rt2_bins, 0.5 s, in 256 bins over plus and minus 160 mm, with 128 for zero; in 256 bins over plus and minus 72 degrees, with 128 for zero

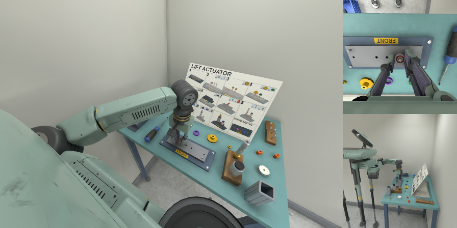R 504 177 45, 0 0 -100, 0 100 0, 24. Base. Camera 226 45 487, 62 40 -68, 54 -84 0

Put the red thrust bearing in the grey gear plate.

0 128 128 127 128 128 128 255 128 128 128
